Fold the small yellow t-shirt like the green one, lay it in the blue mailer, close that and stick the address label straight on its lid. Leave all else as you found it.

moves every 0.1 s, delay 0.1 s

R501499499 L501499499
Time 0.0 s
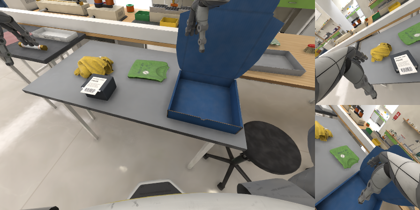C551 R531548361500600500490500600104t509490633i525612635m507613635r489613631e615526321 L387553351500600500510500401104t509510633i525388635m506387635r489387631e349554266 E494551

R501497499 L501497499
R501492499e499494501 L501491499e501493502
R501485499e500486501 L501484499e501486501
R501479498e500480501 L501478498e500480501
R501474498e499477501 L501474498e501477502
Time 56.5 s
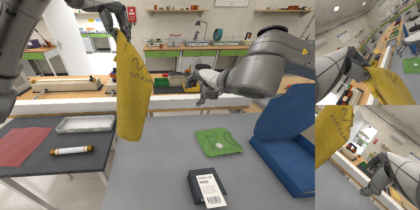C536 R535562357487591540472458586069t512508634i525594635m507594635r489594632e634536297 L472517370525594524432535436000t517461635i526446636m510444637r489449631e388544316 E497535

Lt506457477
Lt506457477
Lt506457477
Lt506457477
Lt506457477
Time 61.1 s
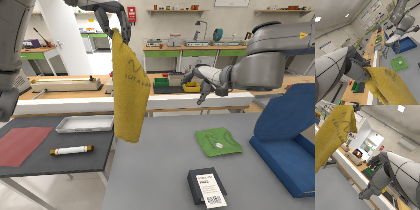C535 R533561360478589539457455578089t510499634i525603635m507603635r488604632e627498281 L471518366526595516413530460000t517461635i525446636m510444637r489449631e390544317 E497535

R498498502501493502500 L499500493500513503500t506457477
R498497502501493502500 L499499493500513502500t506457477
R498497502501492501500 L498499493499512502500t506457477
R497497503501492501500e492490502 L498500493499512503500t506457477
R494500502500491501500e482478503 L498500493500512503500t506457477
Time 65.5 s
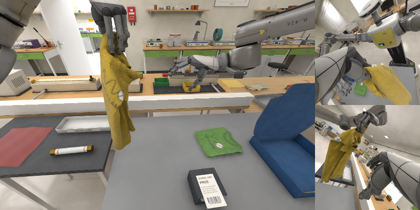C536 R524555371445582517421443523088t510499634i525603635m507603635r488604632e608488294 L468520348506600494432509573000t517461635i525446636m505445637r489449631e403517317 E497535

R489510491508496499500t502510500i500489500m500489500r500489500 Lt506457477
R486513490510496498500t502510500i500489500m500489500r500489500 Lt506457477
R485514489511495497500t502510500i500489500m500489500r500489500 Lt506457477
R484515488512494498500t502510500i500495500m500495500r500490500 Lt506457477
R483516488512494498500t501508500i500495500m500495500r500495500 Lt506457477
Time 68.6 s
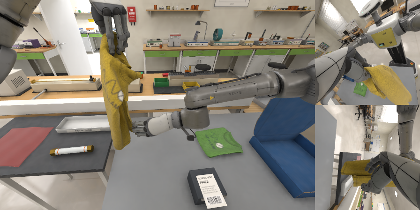C536 R483597347439550561424485437044t514521634i525580635m507581635r489581632e607532321 L468520348506600494432509573000t517461635i525446636m505445637r489449631e404517317 E497535

R490507508 Lt506457477
R487509511 Lt506457477
R486509512 Lt506457477
R487509512 Lt506457477
R488509511 Lt506457477
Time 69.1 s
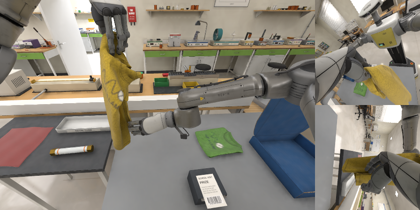C536 R478601353439550561424485437044t514521634i525580635m507581635r489581632e601535325 L468520348506600494432509573000t517461635i525446636m505445637r489449631e404517317 E497535

R490508509 Lt506457477
R492505507 Lt506457477
R495503504 Lt506457477
Lt506457477
Lt506457477
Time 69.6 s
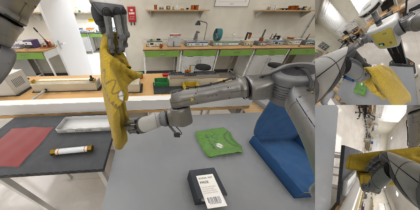C536 R473606358439550561424485437044t514521634i525580635m507581635r489581632e595539329 L468520348506600494432509573000t517461635i525446636m505445637r489449631e404517317 E497535

Lt506457477
R500499499500499500500 Lt506457477
R500499499 Lt506457477
Lt506457477
Lt506457477
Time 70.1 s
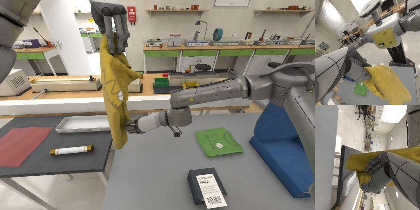C536 R473606358438550561425485436044t514521634i525580635m507581635r489581632e595539329 L468520348506600494432509573000t517461635i525446636m505445637r489449631e404517317 E497535

Lt506457477
Lt506457477
Rt500501500i500499500m500499500r500498500 Lt506457477
Rt501505500i500496500m500495500r500494500 Lt506457477
Lt506457477
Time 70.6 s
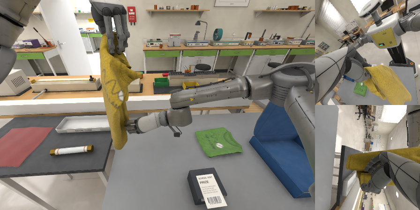C536 R473606358438550561425485436043t514521634i525580635m507580635r489581632e595539329 L468520348506600494432509573000t517461635i525446636m505445637r489449631e404517317 E497535

Ri500496500m500495500r500494500 Lt506457477
Rt501503500i500496500m500495500r500494500 Lt506457477
Rt500503500i500496500m500495500r500494500 Lt506457477
Rt500503500i500496500m500495500r500494500 Lt506457477
Rt501503500i500496500m500495500r500494500 Lt506457477
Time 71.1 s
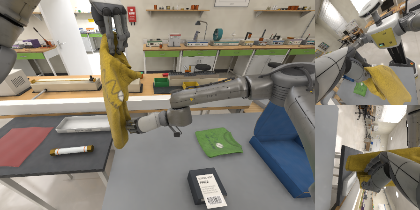C536 R473606358438550561425485436030t515527634i525574635m507572635r489571632e595539329 L468520348506600494432509573000t517461635i525446636m505445637r489449631e404517317 E497535

Rt501504500i500496500m500495500r500494500 Lt506457477
Ri500496500m500495500r500494499 Lt506457477
Rt501504500i500496500m500495500r500494499 Lt506457477
Rt501504500i500496500m500495500r500494500 Lt506457477
Ri500496500m500495500 Lt506457477
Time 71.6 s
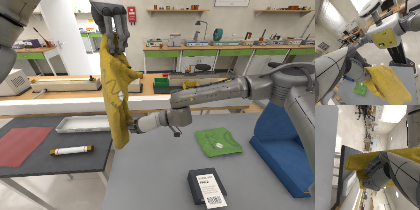C536 R473606358438550561425485436019t515532634i525568635m507565635r489562631e595539329 L468520348506600494432509573000t517461635i525446636m505445637r489449631e404517317 E497535

Rt501504500i500495500m500495500r500495500 Lt506457477
Rt501504500i500495500m500495500r500494500 Lt506457477
Ri500495500m500495500r500494500 Lt506457477
Rt501504500i500495500m500495500 Lt506457477
Rt501504501i500495500m500495500 Lt506457477
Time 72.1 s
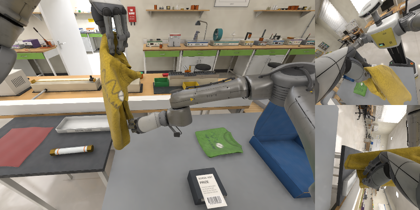C536 R473606358438550561425485436005t516538634i525561635m507557635r489553632e595539329 L468520348506600494432509573000t517461635i525446636m505445637r489449631e404517317 E497535

Ri500495500m500495500 Lt506457477
Rt501504501i500495500 Lt506457477
Rt501506500i500495499 Lt506457477
Rt501507500i500496499 Lt506457477
Rt501508499i500498499 Lt506457477
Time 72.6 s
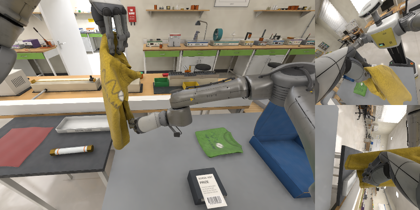C536 R473606358438550561425485436000t517542635i525554636m507552636r489552632e595539329 L468520348506600494432509573000t517461635i525446636m505445637r489449631e404517317 E497535

Rt502513496i498494498m500496498 Lt506457477
Rt503527488i496486494m499492495 Lt506457477
Rt505539478i494478489m498487492 Lt506457477
Rt506542475i493475487m498486491 Lt506457477
Rt505540476m498487492 Lt506457477
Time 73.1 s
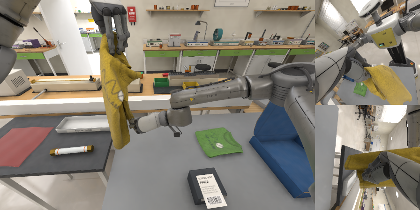C536 R473606358438550561425485436000t518548634i526554636m507552636r489552632e595539329 L468520348506600494432509573000t517461635i525446636m505445637r489449631e404517317 E497535

Rt505538477 Lt506457477
Rt505537478m499491495 Lt506457477
Rt505537478 Lt506457477
Rt505537478 Lt506457477
Rt505536478 Lt506457477
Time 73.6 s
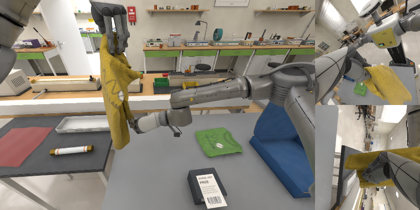C536 R473606358438550561425485436000t519551633i526556636m505543631r489552632e595539329 L468520348506600494432509573000t517461635i525446636m505445637r489449631e404517317 E497535

Rt505536478 Lt506457477
Rt505536478 Lt506457477
Rt505536478 Lt506457477
Rt505536478 Lt506457477
Rt505536478 Lt506457477
Rt505536478 Lt506457477
Rt505536478 Lt506457477
Rt505536478 Lt506457477
Rt505536478 Lt506457477
Rt505536478 Lt506457477
Rt505536478 Lt506457477
Rt505536478 Lt506457477
Rt505536478 Lt506457477
Rt505536478 Lt506457477
Rt505536478 Lt506457477
Rt505536478 Lt506457477
Rt505536478 Lt506457477
Rt505536478 Lt506457477
Rt505536478 Lt506457477
Rt505536478 Lt506457477
Rt505536478 Lt506457477
Rt505536478 Lt506457477
Rt505536478 Lt506457477
Rt505536478 Lt506457477
Rt505536478 Lt506457477
Rt505536478 Lt506457477
Rt505536478 Lt506457477
Rt505536478 Lt506457477
Rt505536478 Lt506457477
Rt505536478 Lt506457477
Rt505536478 Lt506457477
Rt505536478 Lt506457477
Rt505536478 Lt506457477
Rt505536478 Lt506457477
Rt505536478 Lt506457477
Rt505536478 Lt506457477
Rt505536478 Lt506457477
Rt505536478 Lt506457477
Rt505536478 Lt506457477
Rt505536478 Lt506457477
Rt505536478 Lt506457477
Rt505536478 Lt506457477
Rt505536478 Lt506457477
Rt505536478 Lt506457477
Rt505536478 Lt506457477
Rt505536478 Lt506457477
Rt505536478 Lt506457477
Rt505536478 Lt506457477
Rt505536478 Lt506457477
Rt505536478 Lt506457477
Rt505536478 Lt506457477
Rt505536478 Lt506457477
Rt505536478 Lt506457477
Rt505536478 Lt506457477
Rt505536478 Lt506457477
Rt505536478 Lt506457477
Rt505536478 Lt506457477
Rt505536478 Lt506457477
Rt505536478 Lt506457477
Rt505536478 Lt506457477
Rt505536478 Lt506457477
Rt505536478 Lt506457477
Rt505536478 Lt506457477
Rt505536478 Lt506457477
Rt505536478 Lt506457477
Rt505536478 Lt506457477
Rt505536478 Lt506457477
Rt505536478 Lt506457477
Rt505536478 Lt506457477
Rt505536478 Lt506457477
Rt505536478 Lt506457477
Rt505536478 Lt506457477
Rt505536478 Lt506457477
Rt505536478 Lt506457477
Rt505536478 Lt506457477
Rt505536478 Lt506457477
Rt505536478 Lt506457477
Rt505536478 Lt506457477
Rt505536478 Lt506457477
Rt505536478 Lt506457477
Rt505536478 Lt506457477
Rt505536478 Lt506457477
Rt505536478 Lt506457477
Rt505536478 Lt506457477
Rt505536478 Lt506457477
Rt505536478 Lt506457477
Rt505536478 Lt506457477
Rt505536478 Lt506457477
Rt505536478 Lt506457477
Rt505536478 Lt506457477
Rt505536478 Lt506457477
Rt505536478 Lt506457477
Rt505536478 Lt506457477
Rt505536478 Lt506457477
Rt505536478 Lt506457477
Rt505536478 Lt506457477
Rt505536478 Lt506457477
Rt505536478 Lt506457477
Rt505536478 Lt506457477
Rt505536478 Lt506457477
R500499498t504534479i492474487m500499498r500501500 Lt506457477
R501497496t501517491i497492497m500510503r500511502 Lt506457477
R502496495t496484500i499513500m501533506r500527502 Lt506457477
R502496495501501500500t494466501i499530499m501543507r500537501 Lt506457477
R501497495t494463502i501528499m501538503r500527499 Lt506457477
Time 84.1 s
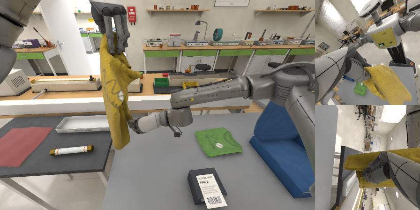C536 R473605357438550561425485436000t519551632i526559637m505551632r489563633e595538328 L468520348506600494432509573000t517461635i525446636m505445637r489449631e404517317 E497535

R501498496t495472501i499522499r500512498 Lt506457477
Ri499509499m500508499r500504498 Lt506457477
Lt506457477
Rm500501500 Lt506457477
Lt506457477
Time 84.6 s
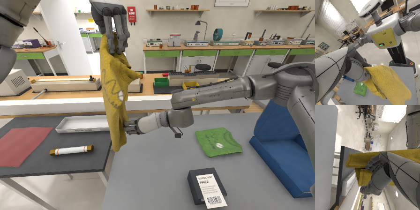C536 R473604356439550562424485437061t512512634i525589635m506590636r489590632e596538328 L468520348506600494432509573000t517461635i525446636m505445637r489449631e404517317 E497535

Lt506457477
Lt506457477
Lt506457477
Lt506457477
Lt506457477
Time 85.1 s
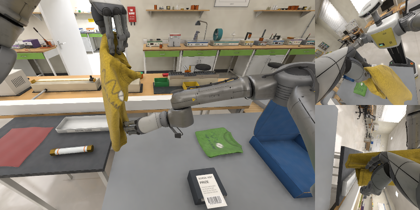C536 R473604356439550562424485437062t512512634i525590635m506590635r489590631e596538328 L468520348506600494432509573000t517461635i525446636m505445637r489449631e404517317 E497535

Lt506457477
Lt506457477
Lt506457477
Lt506457477
Lt506457477
Lt506457477
Lt506457477
Lt506457477
Lt506457477
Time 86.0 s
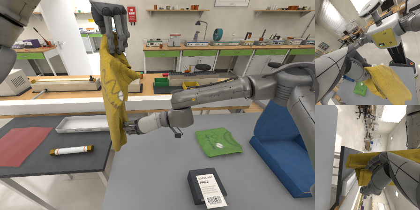C536 R473604356439550562424485437062t512512634i525590635m506590635r489590631e596538328 L468520348506600494432509573000t517461635i525446636m505445637r489449631e404517317 E497535

Lt506457477
Lt506457477
R501498497 Lt506457477
R505494492 Lt506457477
R509489486 Lt506457477
R514485481 Lt506457477
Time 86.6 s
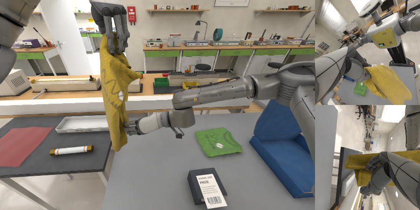C536 R475603354439550562424485437062t512512634i525590635m506590635r489590631e598537327 L468520348506600494432509573000t517461635i525446636m505445637r489449631e404517317 E497535

R518482477 Lt506457477
R520481477 Lt506457477
R520482479t500498500i500502500m500503500r500502500 Lt506457477
R520488486498501500500t499497500i500504500m500504500r500504500 Lt506457477
R519494494497503501500 Lt506457477
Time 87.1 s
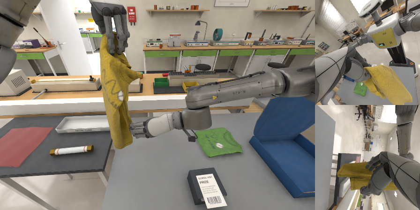C536 R485594343439550562424485437064t512511634i525591635m506591635r489591631e608530320 L468520348506600494432509573000t517461635i525446636m505445637r489449631e403517317 E497535

R517497501495506503500 L500499499501500501500t506457477
R516499504493508504500 Lt506457477
R516500507492509504500 L501500499501499500500t506457477
R516500508492509505500 L501500500502499500500t506457477
R515500510493509505500 L501500500t506457477
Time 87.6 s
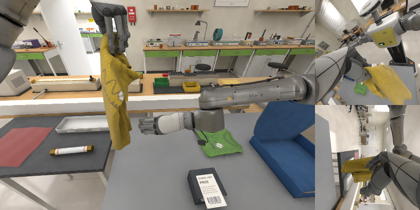C536 R494593345444554563417473450069t512509634i525593635m506593635r489594631e618533313 L468520349506600495431507572000t517461635i525446636m505445637r489449631e403517317 E497535

R515500511493509504500 L502500500501499500500t506457477
R515500511493509504500 L502500501501499499500t506457477
R515501510493509504500 L501500501t506457477
R515501509492509505500 L501500501501499500500t506457477
R516500508493510505500 L502501501502499500500t506457477
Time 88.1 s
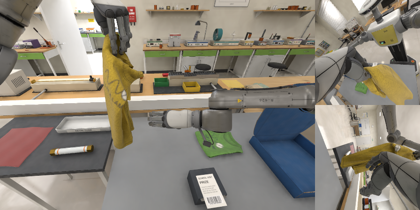C536 R503594351451559564413460470069t512509634i525593635m506593635r489594631e626540307 L469520350506600497431507572000t517461635i525446636m505445637r489449631e404517317 E497535

R518500506493510504500 L503500500t506457477
R519500505493509504500 L503500501502499500500t506457477
R520501504493509504500 L503500502502498500500t506457477
R522502502493510503500 L504501502503498499500t506457477
R523503502493510502500 L506501503503498499500t506457477
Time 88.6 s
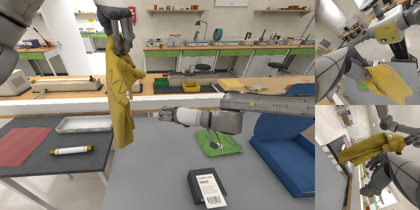C536 R514595355458565564413451492069t512509634i525593635m506593635r489594631e634547299 L471521352507600501429504570000t517461635i525446636m505445637r489449631e404517318 E497535

R524503502492510503500 L506501503503497499500t506457477
R526504502492510503500 L508501504503497499500t506457477
R526504502493509502500 L509501505503498500500t506457477
R526503502493509502500 L511501505503498500500t506457477
R527504502493510503500 L511502506504497499500t506457477
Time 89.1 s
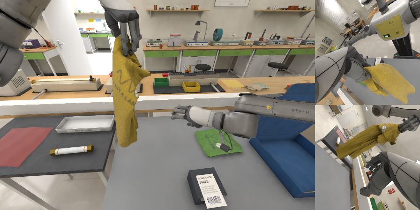C536 R529597357466572560416447515069t512509634i525593635m506593635r489594631e641548288 L476522355507600506426501567000t517461635i525446636m505445637r489449631e406517318 E497535

R526503502493510503500 L512502506504497499500t506457477e507498502
R525503501492510502500 L513502506503497499500t506457477
R524502500492510502500 L514502506504497499500t506457477
R523502499492510502500 L517503508505497499500t506457477
R524501498492510501500 L522504509506496498500t506457477
